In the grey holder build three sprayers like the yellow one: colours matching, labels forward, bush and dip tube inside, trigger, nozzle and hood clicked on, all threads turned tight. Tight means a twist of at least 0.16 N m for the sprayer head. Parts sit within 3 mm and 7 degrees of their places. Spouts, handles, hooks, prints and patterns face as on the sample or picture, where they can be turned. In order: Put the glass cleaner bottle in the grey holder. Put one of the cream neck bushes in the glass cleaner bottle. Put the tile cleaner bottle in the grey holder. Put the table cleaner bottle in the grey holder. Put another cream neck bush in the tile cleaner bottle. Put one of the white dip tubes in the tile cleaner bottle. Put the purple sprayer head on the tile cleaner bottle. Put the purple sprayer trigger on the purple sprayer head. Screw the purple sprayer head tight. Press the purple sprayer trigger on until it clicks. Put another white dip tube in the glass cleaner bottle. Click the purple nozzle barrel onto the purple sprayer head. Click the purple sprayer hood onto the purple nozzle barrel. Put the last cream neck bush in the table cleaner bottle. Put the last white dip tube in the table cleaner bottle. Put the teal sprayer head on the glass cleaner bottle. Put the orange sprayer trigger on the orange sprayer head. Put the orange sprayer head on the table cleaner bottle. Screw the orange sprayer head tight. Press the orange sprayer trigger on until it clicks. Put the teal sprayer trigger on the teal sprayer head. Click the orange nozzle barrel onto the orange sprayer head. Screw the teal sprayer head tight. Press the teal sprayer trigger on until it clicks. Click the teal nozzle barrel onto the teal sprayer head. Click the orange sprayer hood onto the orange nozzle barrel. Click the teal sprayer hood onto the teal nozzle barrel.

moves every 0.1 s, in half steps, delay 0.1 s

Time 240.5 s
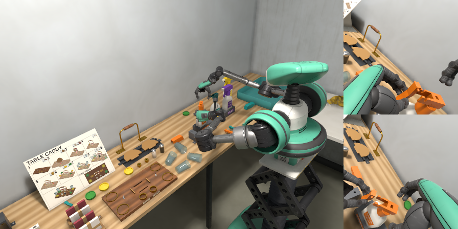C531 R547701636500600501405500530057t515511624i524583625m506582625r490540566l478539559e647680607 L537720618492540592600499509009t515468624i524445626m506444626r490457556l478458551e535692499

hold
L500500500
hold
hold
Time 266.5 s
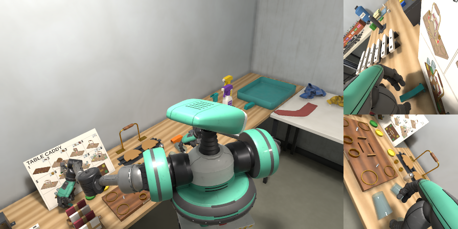C531 R514732527502600507405500532045t515517625i524577626m507577625r490540566l478539559e614702493 L345764471505600497555499584030t516476625i523429625m506432626r490460566l479461560e410687433

Lt499496500i500504500m500506500
Lt500495500i500504500m500506500
L500500500t500495500i500504500m500506500
Lt500495500i500504500m500506500
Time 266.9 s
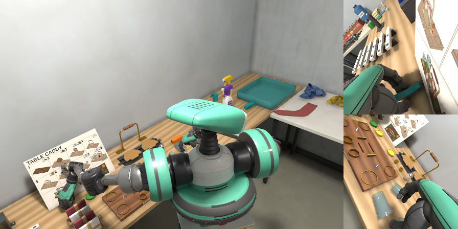C531 R514731527502600507405500532045t515517625i524577626m507577625r490540566l478539559e614702493 L345767471505600497555500584019t515471625i523434625m506439626r490460566l479461560e411688434

Lt500495500i500504500m500506499
Lt500495500i500504500m500506499
Lt500500499i500504500m500501499
Lt500500499i500505500
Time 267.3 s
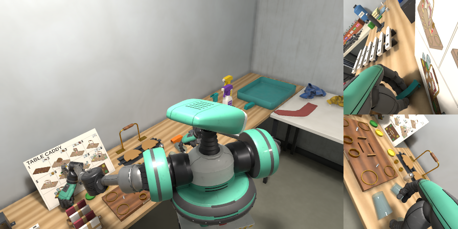C531 R514732527502600507405500533045t515517625i524577626m507577625r490540566l478539559e614702493 L345767472505600497555500584012t515468625i524439625m506444626r490460566l479461560e411688435

Li500505500
Li500505500
Lt500493498i500501499m500503498l500500499
Lt501485496i499503498m500506497r500500497l501500497
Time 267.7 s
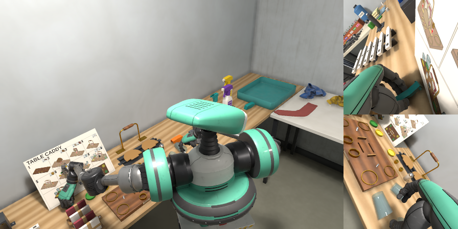C531 R514732527502600507405500533045t515517625i524577626m507577625r490540566l478539559e614702493 L345767472505600497555500584011t515470624i524443626m506444625r490460566l479461560e411688435

Lt502480494i498506497m500508496
Lt502482494r500500497
Li499508497r500500497l501500497
Lt502484495m499509496
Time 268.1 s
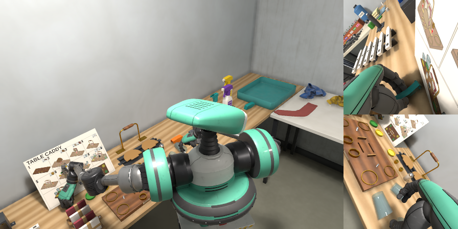C531 R514732527502600507405500533045t515517625i524577626m507577625r490540566l478539559e614702493 L345767472505600497555500584009t515466624i523442625m507444625r490460563l479461557e411688435

Lr500500497
L500494500502502499500r500500497l500500498
L503476501502504499500
L510456506501510502500
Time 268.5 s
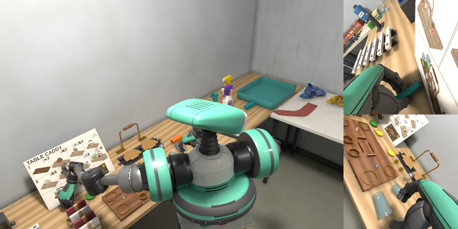C531 R514732527502600507405500533045t515517625i524577626m507577625r490540566l478539559e614702493 L345766472505600498555499583009t515467624i524442625m507444625r490460559l479461554e410687432

L527440522501530502500r500499498l500499498
L548432538500550500500
L563432546500562500500
L567436548500566500500r499499499l500499499
